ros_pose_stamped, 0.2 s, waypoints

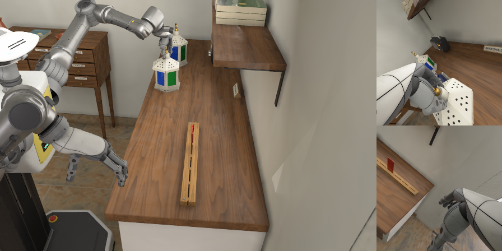R 405 -389 1178, 0 0 -100, 100 0 0, 104, tips 9 -10 133, 25 112 135, 7 113 135, -11 113 131. L 556 509 1123, 0 -1 -100, -37 -93 1, 26, tips 15 -28 134, 26 -70 135, 6 -70 136, -11 -47 60. Base. Camera 583 -923 1703, 6 82 -58, 100 -4 4
right_pose: {position: {x: 0.4048, y: -0.3893, z: 1.1785}, orientation: {x: -0.707, y: -0.708, z: 0.000, w: 0.002}}
right_gripper: {position: 0.1037}
right_thumb: {thumb_x: 0.0088, thumb_y: -0.0099, thumb_z: 0.1331}
right_index: {index_x: 0.0249, index_y: 0.1122, index_z: 0.1349}
right_middle: {middle_x: 0.0065, middle_y: 0.1127, middle_z: 0.1353}
right_ring: {ring_x: -0.0114, ring_y: 0.1131, ring_z: 0.1314}
left_pose: {position: {x: 0.5565, y: 0.5085, z: 1.1230}, orientation: {x: 0.982, y: -0.188, z: -0.001, w: 0.003}}
left_gripper: {position: 0.0259}
left_thumb: {thumb_x: 0.0148, thumb_y: -0.0279, thumb_z: 0.1341}
left_index: {index_x: 0.0255, index_y: -0.0701, index_z: 0.1354}
left_middle: {middle_x: 0.0063, middle_y: -0.0699, middle_z: 0.1356}
left_ring: {ring_x: -0.0109, ring_y: -0.0468, ring_z: 0.0602}
base: {forward: 0.0000, left: 0.0000, turn_left: 0.000}

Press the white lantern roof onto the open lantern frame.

right_pose: {position: {x: 0.4047, y: -0.3895, z: 1.1784}, orientation: {x: -0.707, y: -0.707, z: 0.000, w: 0.001}}
left_pose: {position: {x: 0.5603, y: 0.5602, z: 1.1195}, orientation: {x: 0.980, y: -0.200, z: 0.002, w: 0.002}}
left_gripper: {position: 0.0110}
left_thumb: {thumb_x: 0.0148, thumb_y: -0.0509, thumb_z: 0.1271}
left_index: {index_x: 0.0242, index_y: -0.0595, index_z: 0.1322}
left_middle: {middle_x: 0.0059, middle_y: -0.0582, middle_z: 0.1312}
left_ring: {ring_x: -0.0109, ring_y: -0.0463, ring_z: 0.0608}
base: {forward: -0.0001, left: -0.0001, turn_left: 0.000}
